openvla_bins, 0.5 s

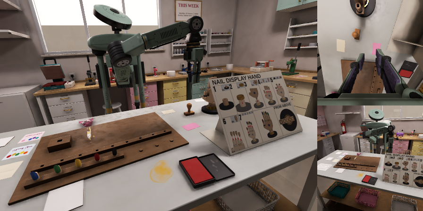R 175 -135 759, 6 94 34, 51 26 -82, 30. Base. Camera 378, -6 -94 -34

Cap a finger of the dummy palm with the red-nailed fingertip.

56 170 80 131 153 139 64 128 128 128
